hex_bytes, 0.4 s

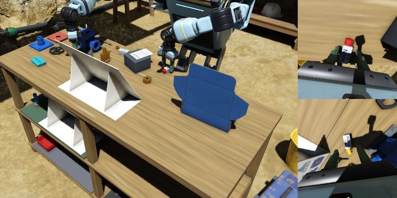R -417 827 1473, 0 100 1, -20 -1 98, 55. L 114 901 1393, 1 100 0, -67 1 75, 51. Base. Camera 924, 0 63 78, 100 -1 0

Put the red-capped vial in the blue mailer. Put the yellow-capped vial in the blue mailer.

7C9809B9D8008008008AE8028018248008008008A7800800800
